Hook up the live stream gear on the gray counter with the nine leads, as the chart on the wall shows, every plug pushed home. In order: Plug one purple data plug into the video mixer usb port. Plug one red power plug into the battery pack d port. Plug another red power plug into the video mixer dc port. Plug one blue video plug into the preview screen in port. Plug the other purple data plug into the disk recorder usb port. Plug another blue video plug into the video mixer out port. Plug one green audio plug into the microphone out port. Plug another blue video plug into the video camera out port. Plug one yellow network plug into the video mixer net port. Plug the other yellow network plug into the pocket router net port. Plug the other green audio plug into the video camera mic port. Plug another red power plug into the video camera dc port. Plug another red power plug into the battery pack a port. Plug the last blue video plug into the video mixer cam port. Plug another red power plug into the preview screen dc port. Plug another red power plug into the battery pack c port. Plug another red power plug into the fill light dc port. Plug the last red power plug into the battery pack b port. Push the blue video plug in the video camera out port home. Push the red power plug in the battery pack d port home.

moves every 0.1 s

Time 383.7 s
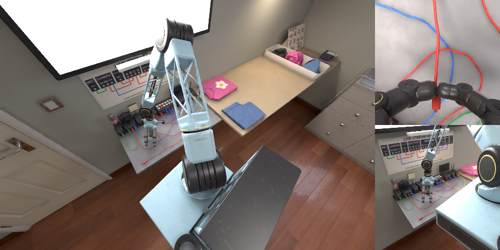C555 R433726394497600499485498401000t500487658i530613666m500509660r470614665e486554384

R499502535501532500500
R501503537501532500500
R500504538501531501500
R500508537501529501500
R499511537501525501500
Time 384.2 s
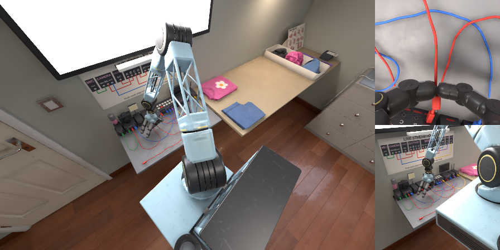C554 R433728413495600501435498424000t500487658i530614665m500509660r470615665e486558387

R498516537501518500500e498522513
R496519536501510500500
R496523530501504500500
R495523522
R496515511
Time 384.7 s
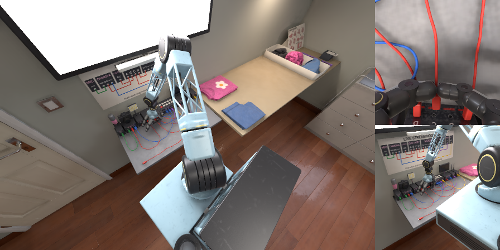C555 R431738428496600502422498437000t500487658i530614665m500509660r470615665e486571394

hold
Ri500500501
Ri500498502r500498502
Ri500496503r500496503
R500500501i500497502
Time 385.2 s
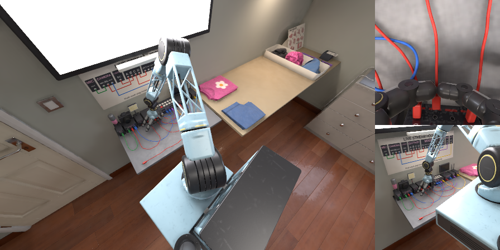C554 R431740430495600503423499437000t500487658i530613666m500509660r470613666e485572394

R498499504500501500500i500497502r500499501
R495499506i500497502r500499501
R494500508
R495500507r500502498
hold
